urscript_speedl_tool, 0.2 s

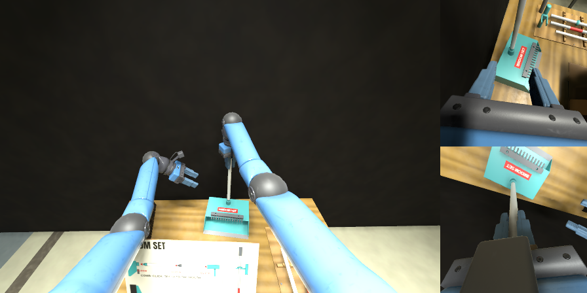R 46 524 613, 0 100 0, -88 0 -48, 15. L -124 608 598, 78 62 6, 9 0 -100, 56. Base. Head 0 34. Camera 877, 0 56 83, 100 0 0

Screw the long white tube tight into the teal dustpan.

speedl(in_tool([0.000, 0.000, -0.026, 0.04, 0.00, 0.00]), a=5) # right
rq_move(106) # right
speedl(in_tool([0.000, 0.000, 0.000, 0.00, 0.00, 0.00]), a=5) # left
rq_move(104) # left
set_base([0.000, 0.000, 0.00])
set_head([0.00, 0.00])
